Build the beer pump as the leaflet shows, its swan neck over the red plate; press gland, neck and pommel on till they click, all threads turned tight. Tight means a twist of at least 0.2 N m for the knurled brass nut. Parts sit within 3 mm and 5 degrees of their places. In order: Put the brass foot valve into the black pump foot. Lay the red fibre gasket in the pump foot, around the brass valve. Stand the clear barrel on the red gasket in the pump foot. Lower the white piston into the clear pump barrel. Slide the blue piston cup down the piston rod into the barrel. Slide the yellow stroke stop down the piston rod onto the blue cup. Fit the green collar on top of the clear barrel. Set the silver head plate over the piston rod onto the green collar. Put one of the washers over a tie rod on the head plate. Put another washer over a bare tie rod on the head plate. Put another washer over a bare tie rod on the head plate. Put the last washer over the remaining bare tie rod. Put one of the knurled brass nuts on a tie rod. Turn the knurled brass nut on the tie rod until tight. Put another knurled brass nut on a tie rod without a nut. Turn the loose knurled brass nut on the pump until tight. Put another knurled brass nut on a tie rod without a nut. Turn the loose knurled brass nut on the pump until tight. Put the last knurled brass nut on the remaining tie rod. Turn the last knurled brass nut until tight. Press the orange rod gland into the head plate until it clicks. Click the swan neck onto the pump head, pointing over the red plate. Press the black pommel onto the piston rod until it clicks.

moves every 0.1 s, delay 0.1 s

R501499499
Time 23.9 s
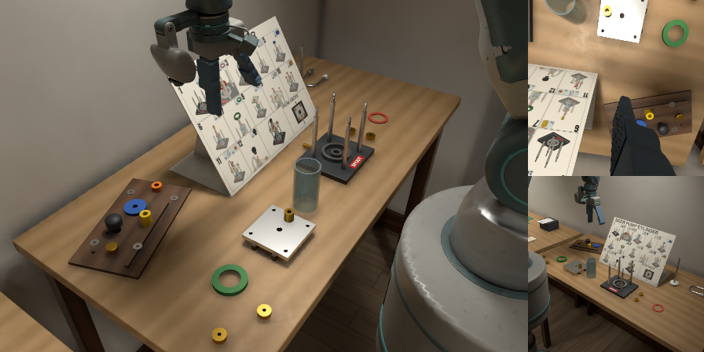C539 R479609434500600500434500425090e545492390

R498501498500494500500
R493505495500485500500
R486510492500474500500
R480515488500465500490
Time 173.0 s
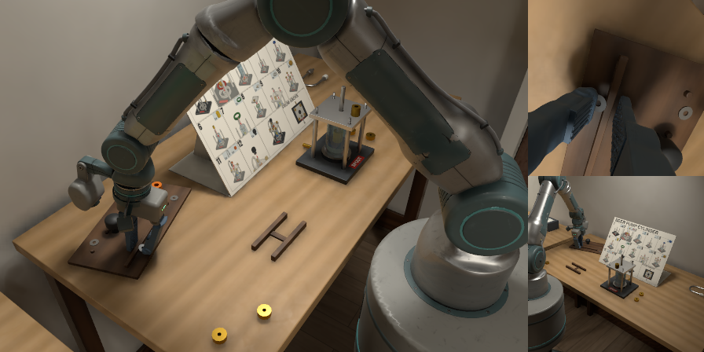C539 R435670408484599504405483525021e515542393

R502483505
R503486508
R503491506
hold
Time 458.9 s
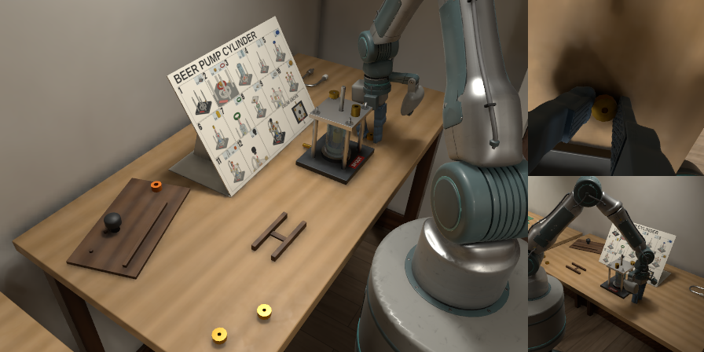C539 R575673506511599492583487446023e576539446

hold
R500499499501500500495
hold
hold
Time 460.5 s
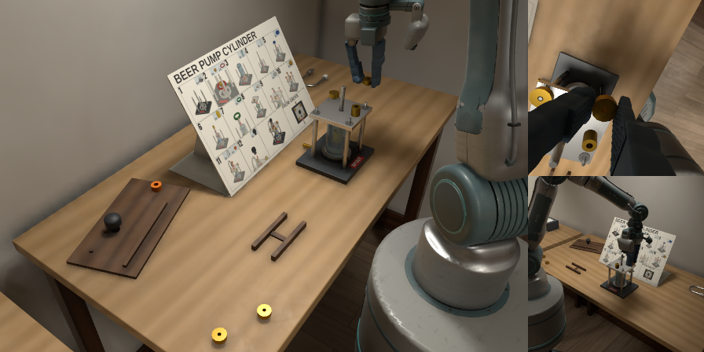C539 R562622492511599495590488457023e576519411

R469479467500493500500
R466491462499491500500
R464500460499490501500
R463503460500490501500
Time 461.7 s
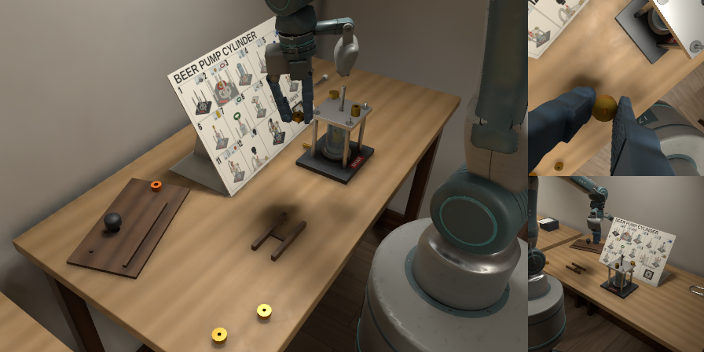C539 R517623444513599500599487496023e572515390

R463507460500490500500
R462507460500490501500
R463508460499491501500
R465508463498491501500
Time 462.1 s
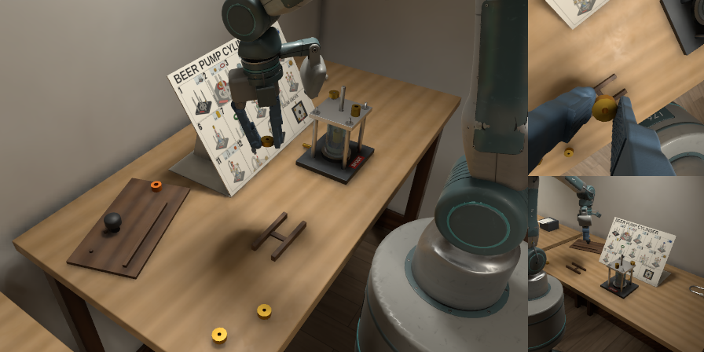C539 R502626428514599502598486511023e566516389

R471506470499493500500
R479504478499495500500
R489502488499497501500
hold
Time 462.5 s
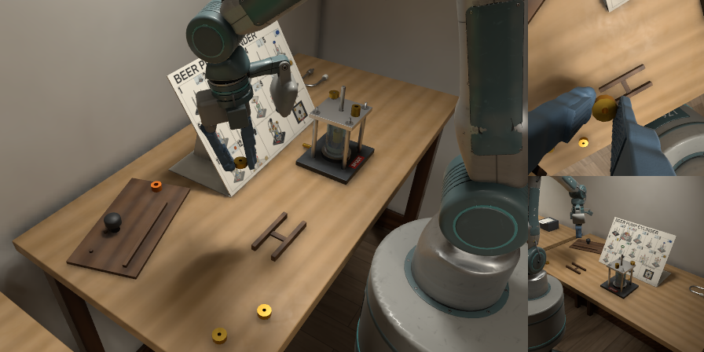C539 R492628418514599503597486519023e560517388

R501499500
hold
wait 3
R502499501
hold
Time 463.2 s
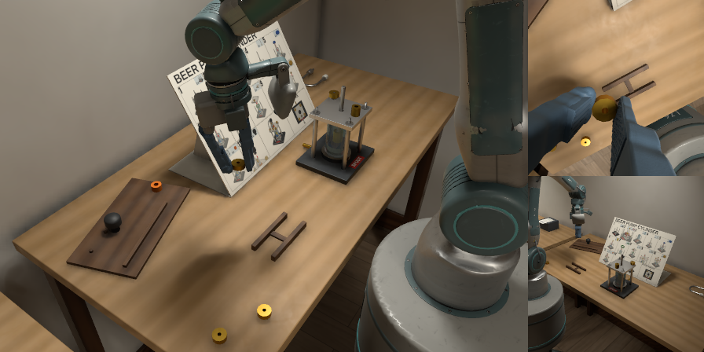C539 R492628418514599502597486519023e561517388

hold
hold
hold
B501494500
B502483500
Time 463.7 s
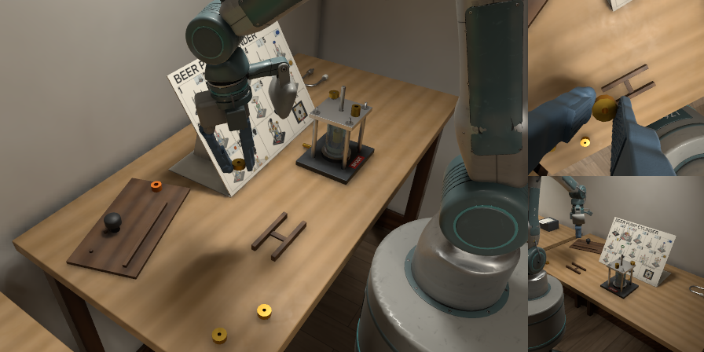C539 R492628418514599502597486519023e561517389

B503471500
B505460500
B506450500
B507443500
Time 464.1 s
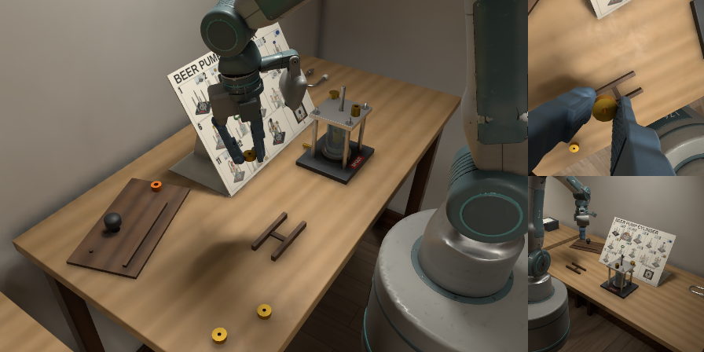C539 R500628429514599502597486519023e570517402

B508437501
B508434501
B508433500
B508434500
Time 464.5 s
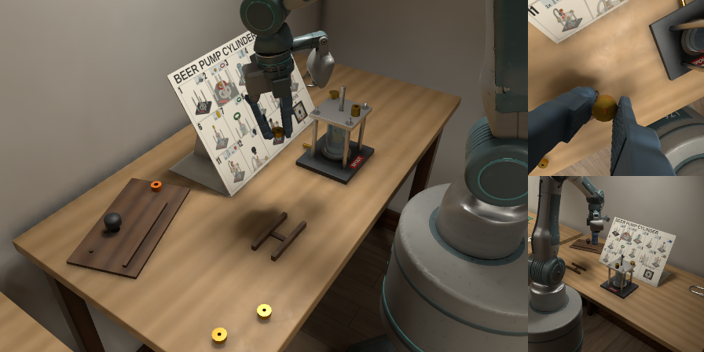C539 R515628451514599502597486519023e585517424

B508438500
B507444500
B505452500
B504462500
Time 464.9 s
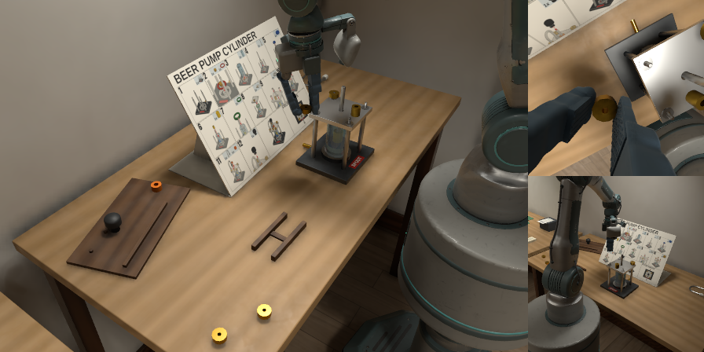C539 R529628472513599502597487519023e599517444

B503473500
B502486500
hold
hold
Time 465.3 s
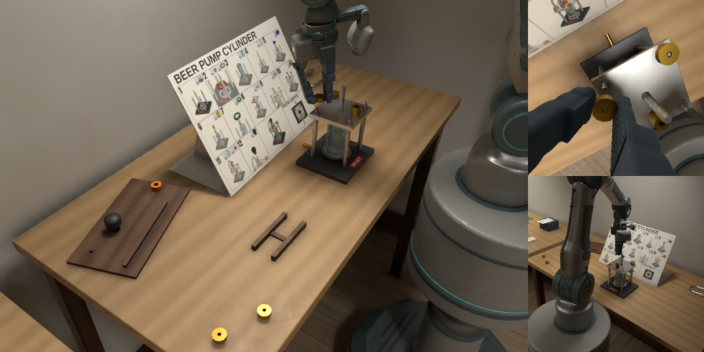C539 R535628480513599502597487519023e603517450

hold
hold
hold
hold
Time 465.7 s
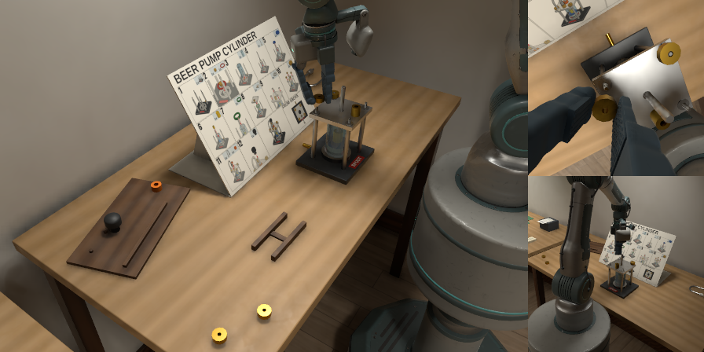C539 R535628479514599502597486519023e603517450

R502499500
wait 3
R501500501
R501502502
R500503503
R500503503500501500500
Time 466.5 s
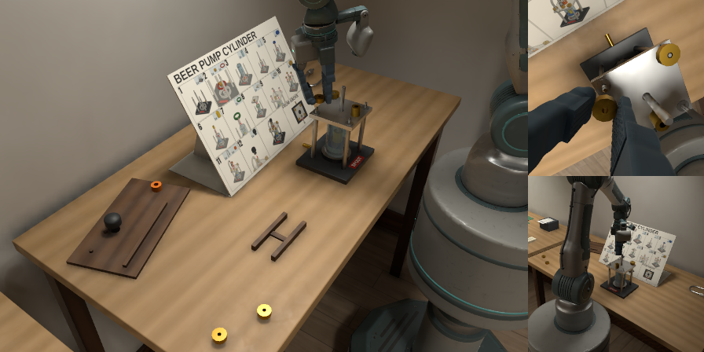C539 R535629480514599502597486519023e603517450

R501503503
R501503503
R501503503501500500500
R500503503
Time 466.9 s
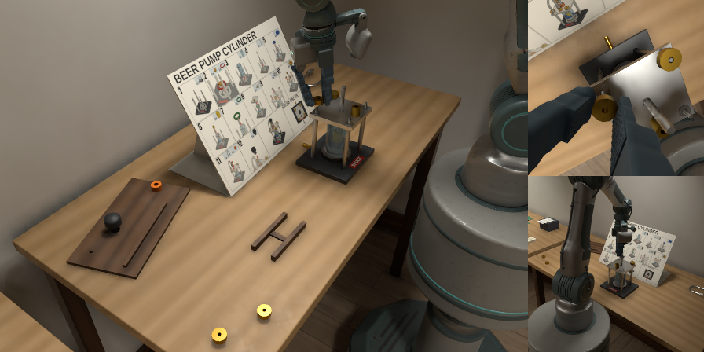C539 R535631481514599502597486518023e601518451

R500504502
R501504501
R502504500
R502504500
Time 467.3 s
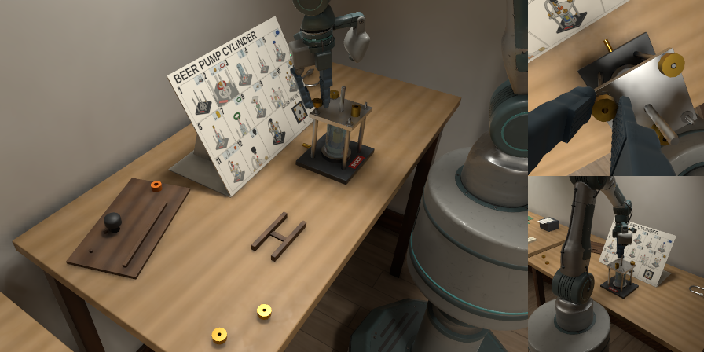C539 R534633482514599503597486518023e600518452

R501499500
R501496500
hold
hold
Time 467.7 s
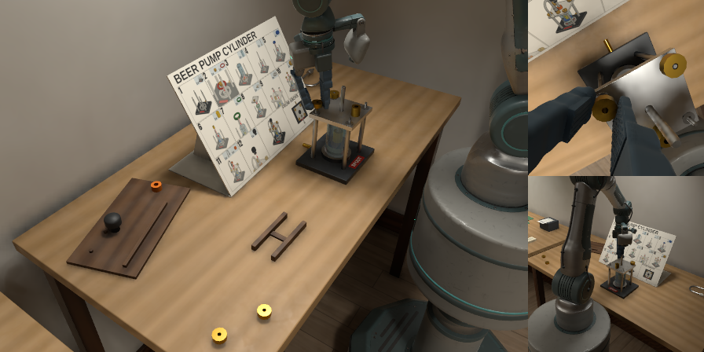C539 R534633482514599503597486518023e600518452

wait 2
R501493500
R501488500
R502490500
hold
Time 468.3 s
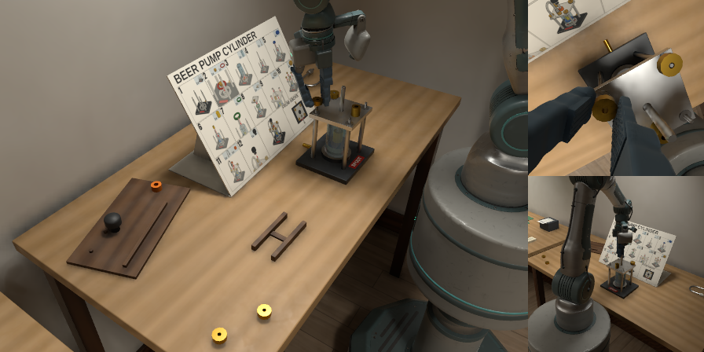C539 R534630482514599503597486518023e602518451

R501499500
hold
hold
R501500499
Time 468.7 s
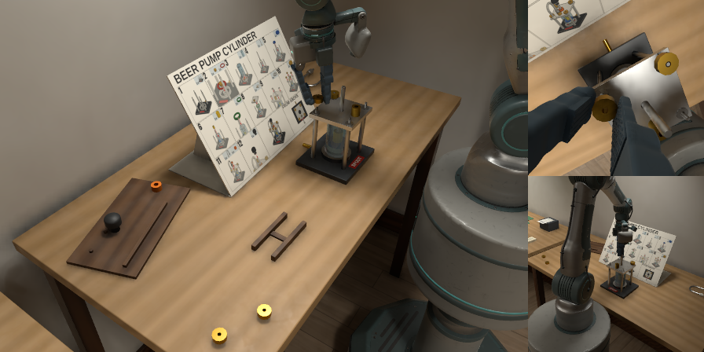C539 R535630482514599503597486518023e601518451

R500503499
R500504500
R500504500
R501504500
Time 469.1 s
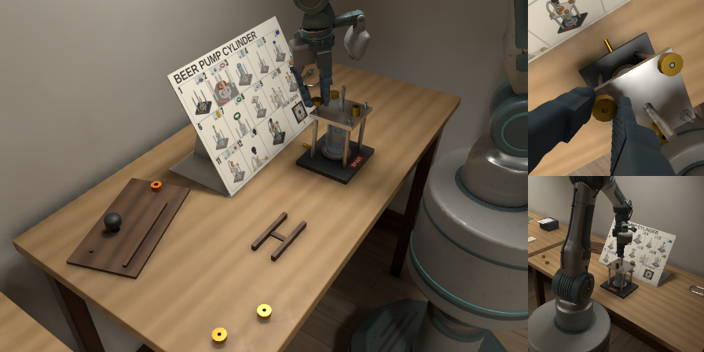C539 R534632482514599503597486518023e600518452

R502504499
R502504500
R501505500
R501505500
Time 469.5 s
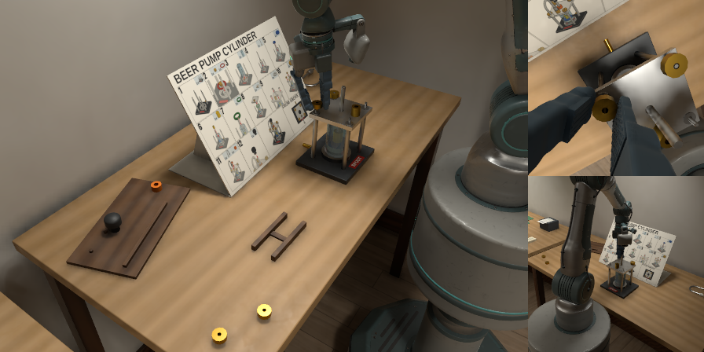C539 R534635482514599503597486518023e599518452

R501504500
R501502500
R501499500
hold
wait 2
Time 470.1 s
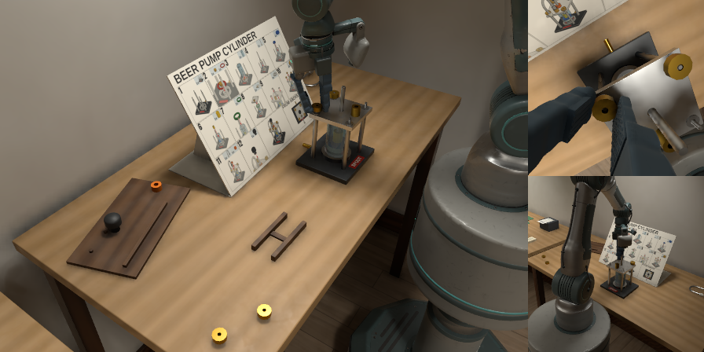C539 R534636482514599503597486518023e599518452

hold
hold
R501499500500500500510
R501499500500500500509
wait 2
R500498500
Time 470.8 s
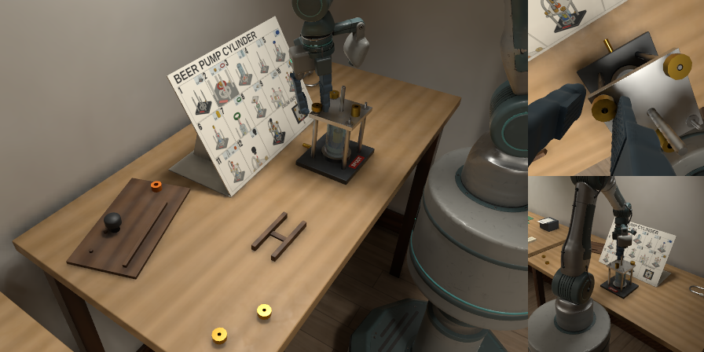C539 R534636482514599503597486518032e599518452

R501493500
R501488500
R502487499
R501489499499500500500
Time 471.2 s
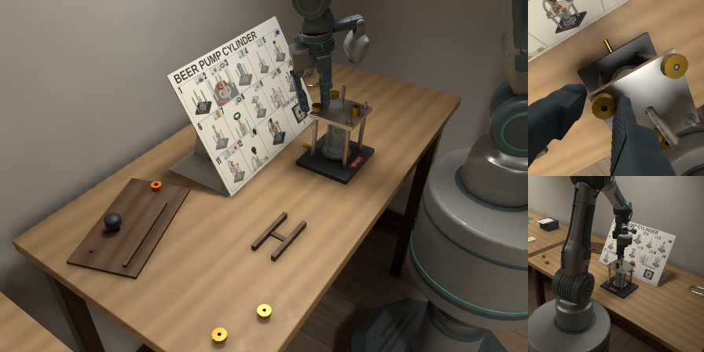C539 R534633482514599503597486518032e600518451

R500493496494500499500
R499497492489500499500
R498499491488500499500
R499500493490500499500
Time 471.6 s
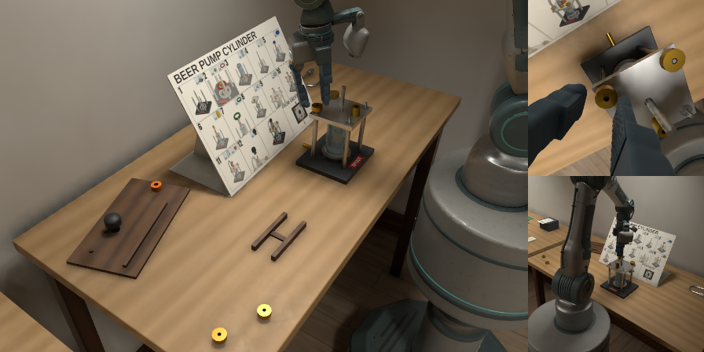C539 R534631481515599495597486519032e600518453

R500504496
R501508498498500500500
R502506498
R502504499
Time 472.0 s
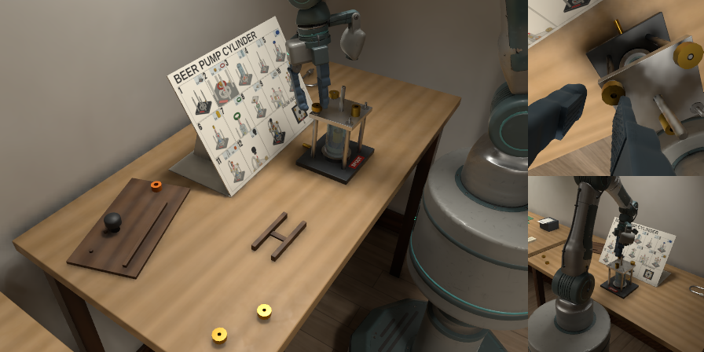C539 R533632479516598486597487521032e597519455

hold
hold
R501504494
R499504490
R495504490
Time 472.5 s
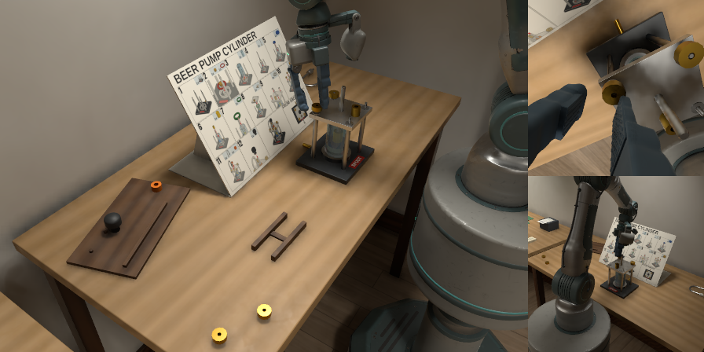C539 R533632478516598487597487521032e597519454

R491504493
R489504499
R491505505
R495504509
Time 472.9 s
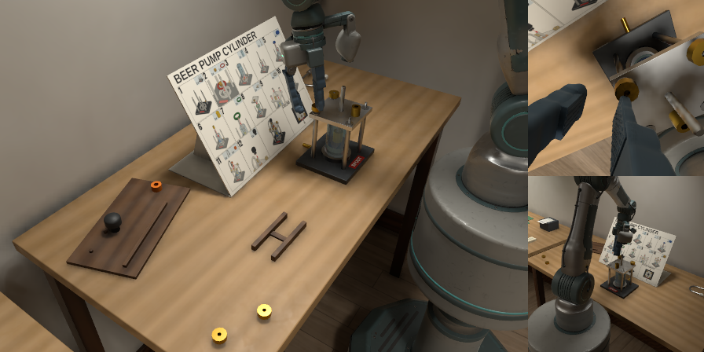C539 R530632477516598486597487520032e594520455

R500504510
R506504509
R511504506
R513504499
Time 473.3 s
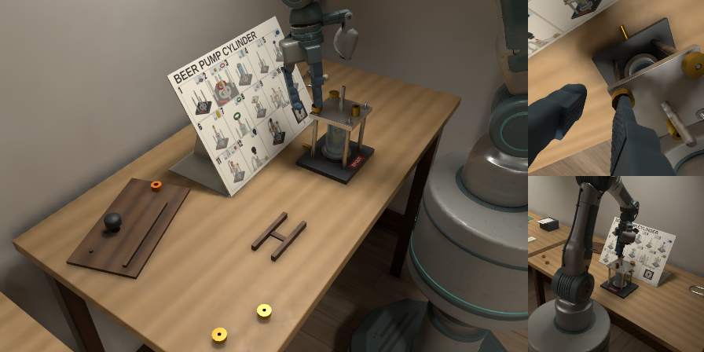C539 R531632480516598486597487521032e595520456

R513504493
R508504489
R502504487
R496505488
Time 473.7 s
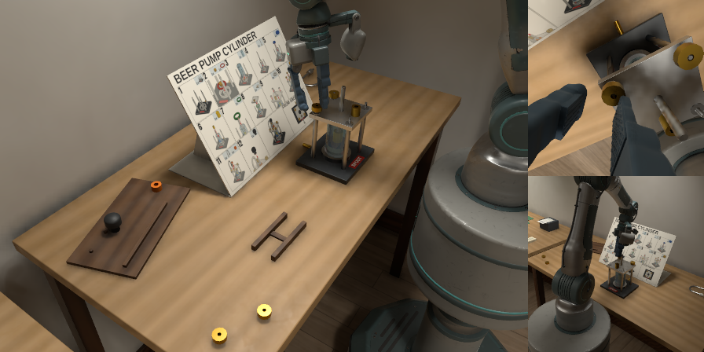C539 R533632478515598487597487520032e597519454

R491505492
R489505498
R490505504
R495504508
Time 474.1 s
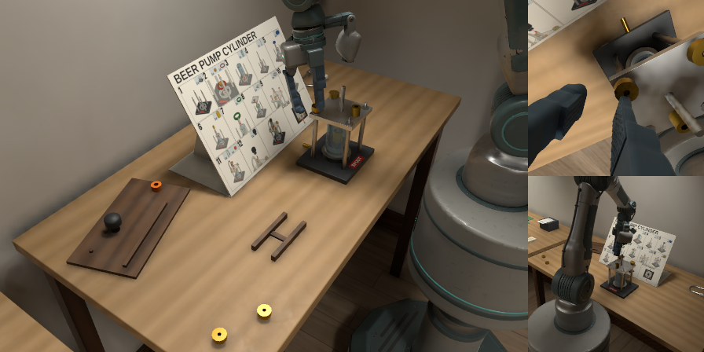C539 R530632477516598487597487520032e594520455

R500504510
R505504510
R510505507
R513505500
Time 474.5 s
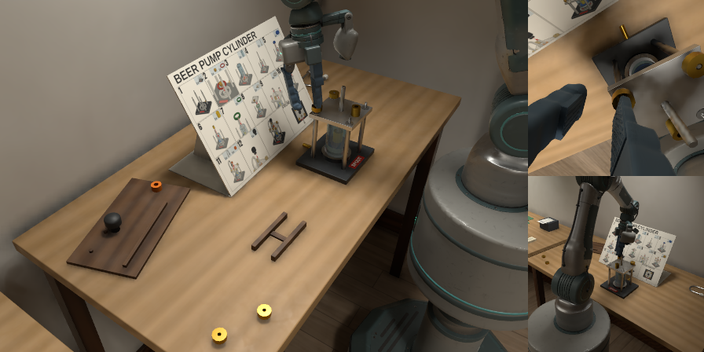C539 R530632480516598486597487520032e594521456

R513504494
R509504489
R504505487
R497505488
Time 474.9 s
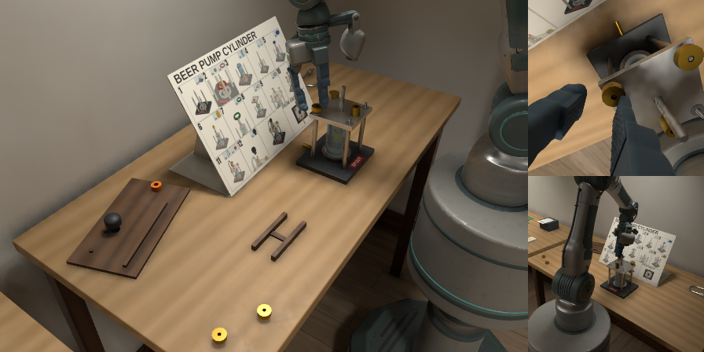C539 R533632478515598487597488520032e597519454

R492505491
R489505497
R490505503
R494505507
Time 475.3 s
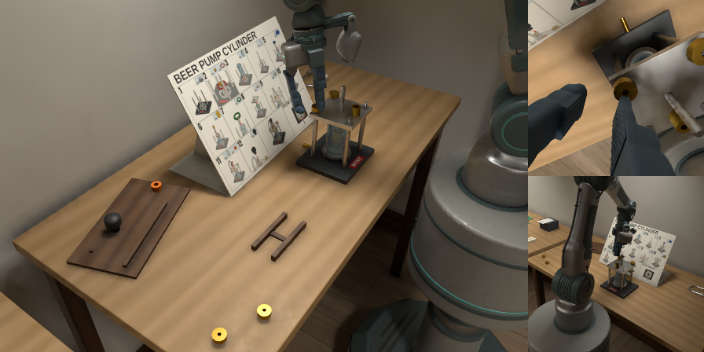C539 R530632477516598487597487520032e594520455

R499505510
R505504510
R509505508
R512505501
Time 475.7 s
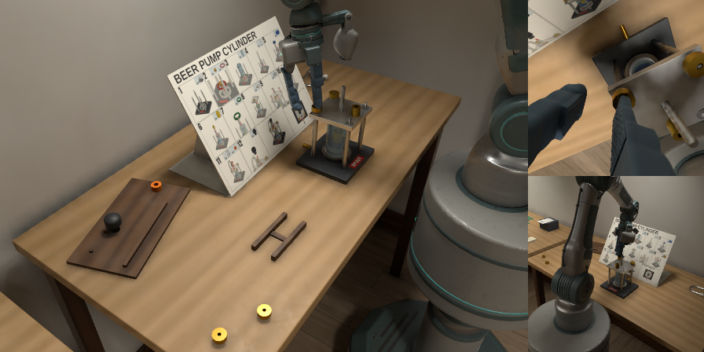C539 R530632480516598486597487520032e594520456

R513505495
R510504490
R505504488
R502505490
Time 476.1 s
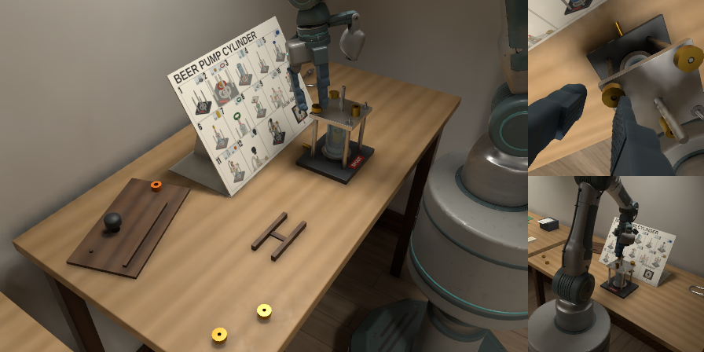C539 R533632478515598487597488520032e597519455

hold
hold
R501504497
R500504497
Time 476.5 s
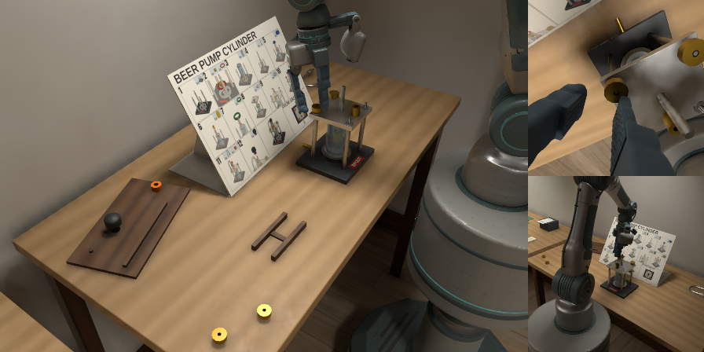C539 R533633478516598487597487521032e597519454

R497504494
R493504493
R490504496
R490504502
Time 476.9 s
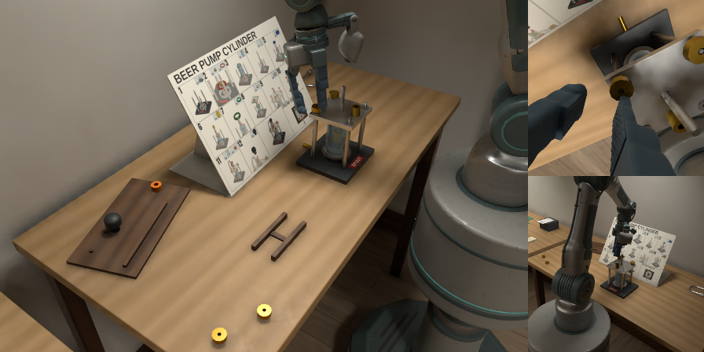C539 R531632476516598487597487520032e595520454

R493504507
R498504510
R505504510
R510504507
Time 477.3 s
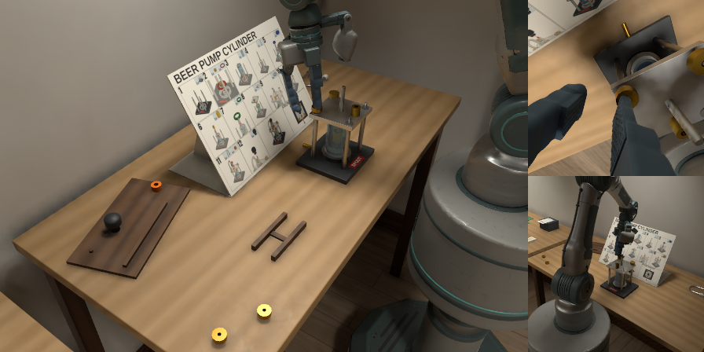C539 R530633480516598486597487520032e593521456

R513504501
R513504495
R510504490
R505504487
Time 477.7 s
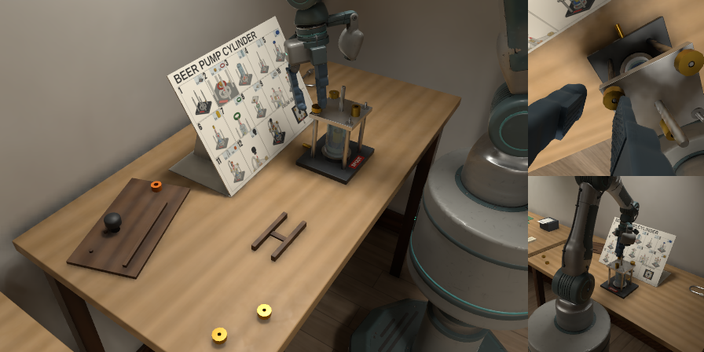C539 R533633479515598487597488521032e597519455

R498504488
R492504490
R489504497
R490504503
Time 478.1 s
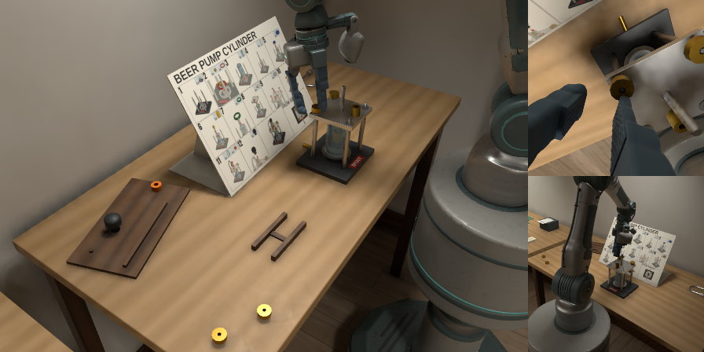C539 R531633476516598487597487520032e595520454

R494504508
R499504510
R505504509
R509504507
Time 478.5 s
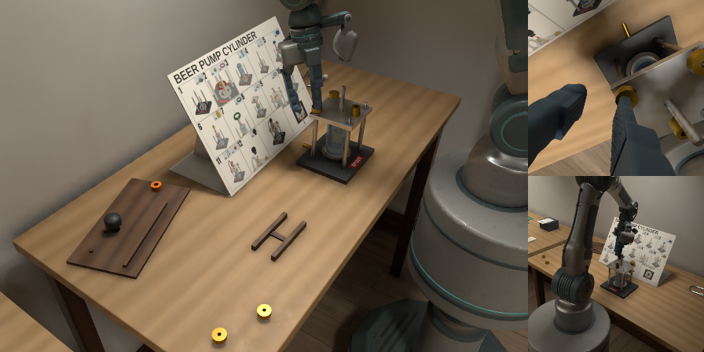C539 R530633479516598486597487520032e593521456

R513504501
R514504496
R510504490
R504504487
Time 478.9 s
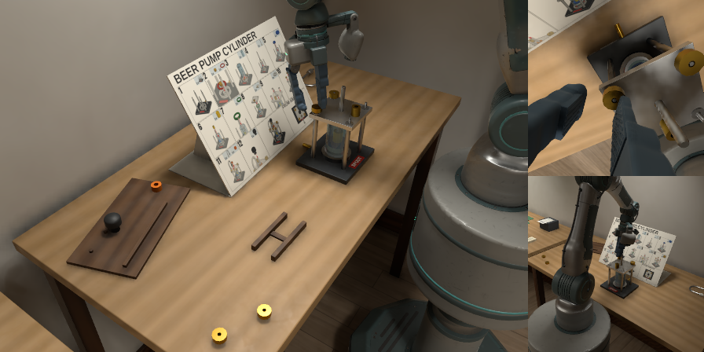C539 R533633479515598487597488521032e597519455

R498504488
R493504491
R490504497
R489504502
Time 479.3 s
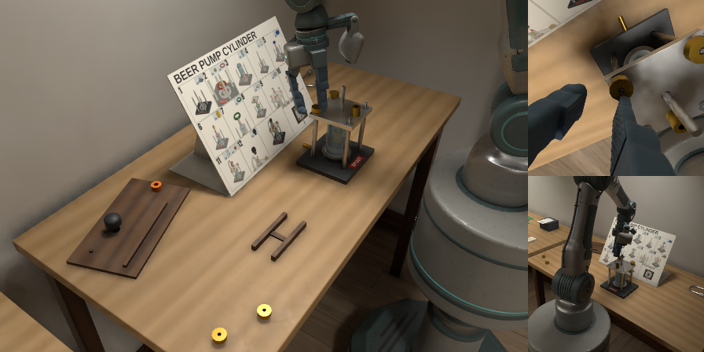C539 R531633476516598487597487520032e595520454

R493504507
R498504510
R505504510
R510504508
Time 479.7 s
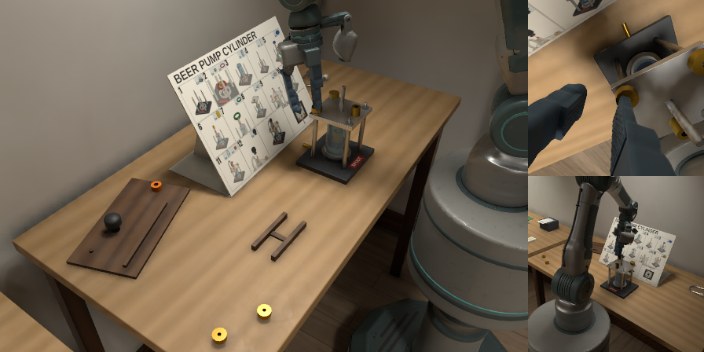C539 R530633480516598486597487520032e593521456

R513504501
R513503495
R509503490
R504504488
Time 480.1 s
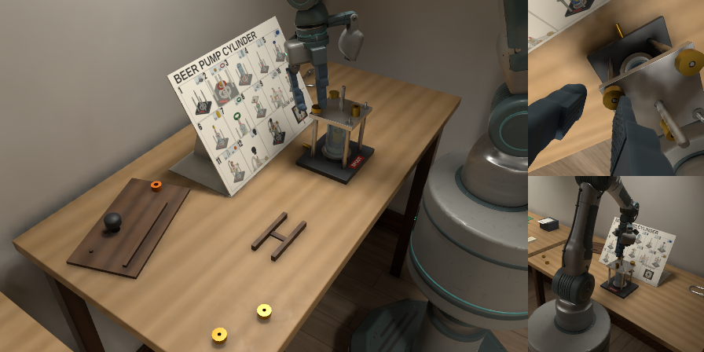C539 R533633479515598486597488521032e596519455

R502504491
hold
R501503497
hold
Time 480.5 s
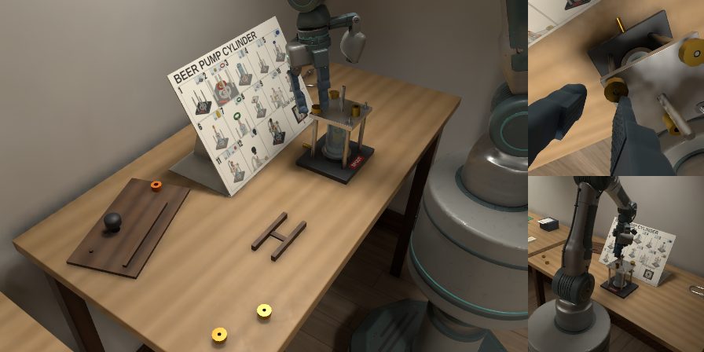C539 R533633478516598487597487521032e597519454

R501503497
R497504494
R493504493
R490505496
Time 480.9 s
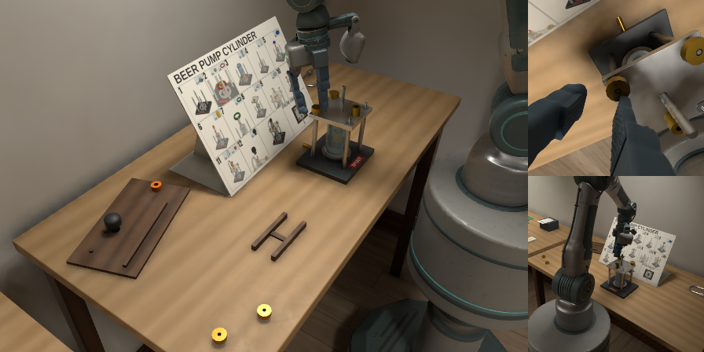C539 R532633476516598487597487520032e596520454

R490505502
R493505507
R497505511
R503505512
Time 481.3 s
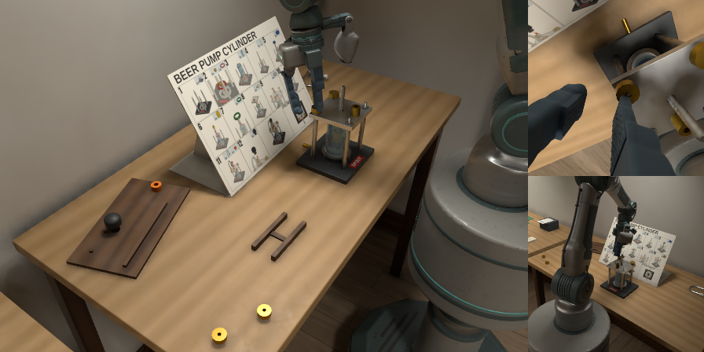C539 R529633478516598486597487520032e593521456

R509505509
R513505503
R514505497
R512505491
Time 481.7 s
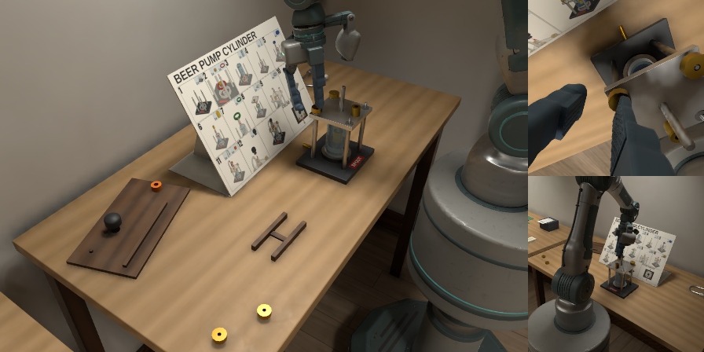C539 R532633480515598486597488521032e596520456

R507505488
R504505490
hold
R502505496
